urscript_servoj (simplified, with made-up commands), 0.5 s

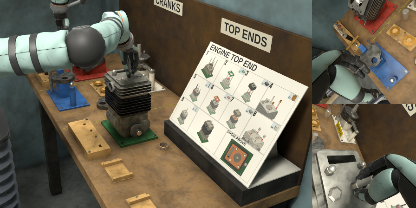R joints 96 53 -80 93 95 -62 51, 580 -73 1012, -1 -1 -100, 83 55 -1, 9, tips 11 28 104, 20 51 105, 5 48 104. L joints 119 73 -104 112 -107 104 -67, 455 229 1047, -1 -42 -91, 0 -91 42, 32, tips 13 -16 105, 20 -61 105, 5 -62 105. Torso joints 239. Base. Camera 96 -1165 1477, 42 79 -44, 89 -46 2
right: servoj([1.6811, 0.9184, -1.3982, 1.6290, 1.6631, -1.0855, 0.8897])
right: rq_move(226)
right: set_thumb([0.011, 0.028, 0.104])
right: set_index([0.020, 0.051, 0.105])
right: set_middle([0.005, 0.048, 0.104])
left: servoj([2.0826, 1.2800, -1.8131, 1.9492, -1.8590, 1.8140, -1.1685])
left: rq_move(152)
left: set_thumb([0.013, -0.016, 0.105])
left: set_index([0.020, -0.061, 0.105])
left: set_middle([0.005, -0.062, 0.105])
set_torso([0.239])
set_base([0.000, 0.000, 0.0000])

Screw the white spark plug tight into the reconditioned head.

right: servoj([1.9472, 0.6615, -1.6868, 1.5291, 1.7909, -1.7026, 2.3637])
right: rq_move(255)
right: set_thumb([0.015, 0.035, 0.102])
right: set_index([0.019, 0.045, 0.104])
right: set_middle([0.005, 0.047, 0.103])
left: servoj([2.0808, 1.2784, -1.8139, 1.9441, -1.8589, 1.8127, -1.1715])
left: set_thumb([0.012, -0.016, 0.105])
left: set_index([0.020, -0.061, 0.106])
set_base([0.000, 0.000, -0.0002])
